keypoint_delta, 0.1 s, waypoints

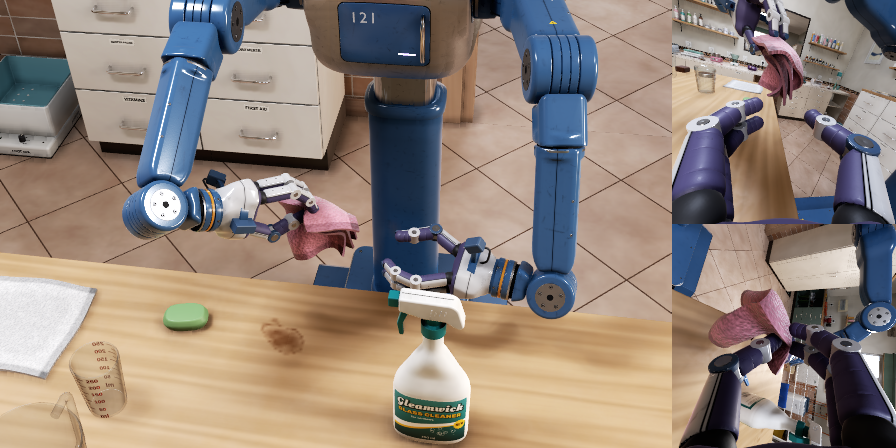R -90 888 1057, 81 40 43, 38 -92 13, 6, tips 0 -11 144, 12 13 146, -12 11 145. L 50 974 1048, -94 -5 33, 34 -19 92, 45, tips 0 32 145, 12 -31 147, -12 -31 147. Camera 1113, -3 66 75, 100 5 0

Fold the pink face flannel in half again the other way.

R500499501502496498498505497t500503499i500496498m500498499 L500499499499503498502501506t500499500i500500500m500499500
